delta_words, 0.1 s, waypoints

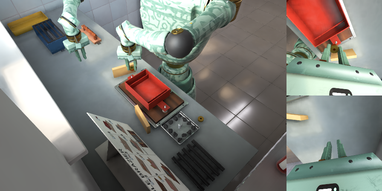R -357 678 807, -2 100 2, -78 -1 -63, 19. L -95 701 742, 1 100 0, -100 1 8, 25. Base. Camera 828, -4 78 62, 100 5 0

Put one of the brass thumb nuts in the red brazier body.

R right 1 tipnear 1 L left 8 down 11 away 5 tipleft 1 close 25 B500500500
